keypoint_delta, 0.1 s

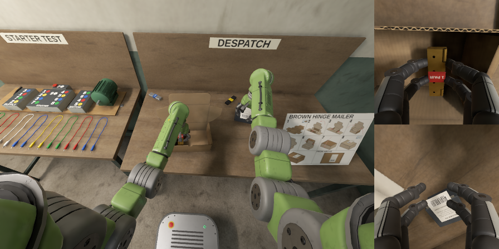R 335 618 537, 5 100 4, -70 1 71, 37, tips 18 -26 147, 18 27 147, -18 27 146, -18 -26 147. L -39 714 445, 0 100 7, -100 0 -3, 26, tips 18 21 146, 18 -21 145, -18 -20 146, -18 21 146. Base. Camera 1563, 0 80 61, 100 0 0

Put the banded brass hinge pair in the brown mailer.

R500500500497500502503500496i500500500m500500500r500500500 L500523499514500502484500501t500478490i500531484m500531484r500469485
